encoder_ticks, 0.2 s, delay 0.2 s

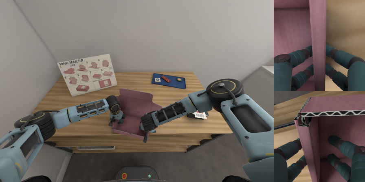R joints 84 18 -128 109 52 -63 33, 384 -75 839, 27 -8 -96, 26 96 -1, 29, tips 18 -23 131, 19 23 131, -19 22 131, -19 -23 131. L joints 53 34 -84 90 59 -75 -47, 442 135 820, 0 0 -100, 26 97 0, 3, tips 19 10 129, 19 -9 129, -19 -8 128, -19 11 129. Torso joints 789. Base. Head 0 48. Camera 133 0 1487, 67 0 -74, 0 -100 0
3009,2256,590,3288,2644,1327,2423,29,18,-23,131,19,23,131,-19,22,131,-19,-23,131,2653,2440,1088,3070,2722,1196,1512,3,19,10,129,19,-9,129,-19,-8,128,-19,11,129,789,0,0,2048,2048,2594

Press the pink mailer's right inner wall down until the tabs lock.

2934,2121,518,3331,2329,961,2686,29,18,-23,131,19,22,131,-19,21,130,-19,-23,131,2653,2450,1090,3071,2726,1198,1503,0,18,-13,115,19,24,106,-19,23,106,-19,-23,106,788,0,0,2048,2048,2594
